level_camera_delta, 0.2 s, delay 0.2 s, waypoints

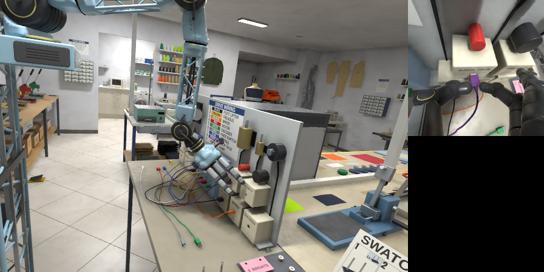R 136 390 878, 71 71 0, 23 -23 -95, 12, tips 0 -19 156, 30 95 176, 0 17 162, -30 105 172. Base. Camera 565, 3 24 97, 99 -11 0

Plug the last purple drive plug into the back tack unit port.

R511504502502500499488t500517490i500500500m500468476r500503497 B500500500
